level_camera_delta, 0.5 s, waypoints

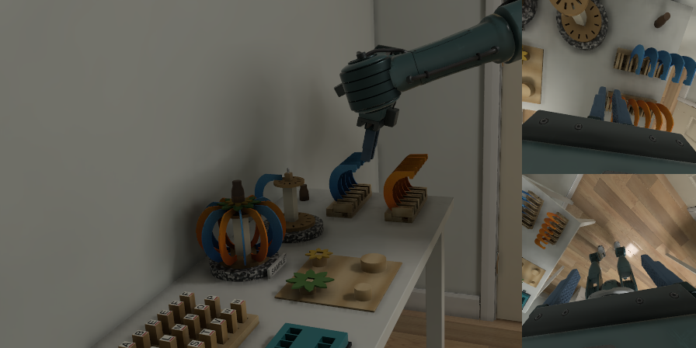R 601 112 1470, 0 100 0, 89 0 46, 110. L 208 358 1358, -20 97 11, 44 -1 90, 13. Base. Camera 518, -2 27 96, 100 8 0

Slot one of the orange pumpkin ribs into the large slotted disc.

R500500500 L561517500499499498500
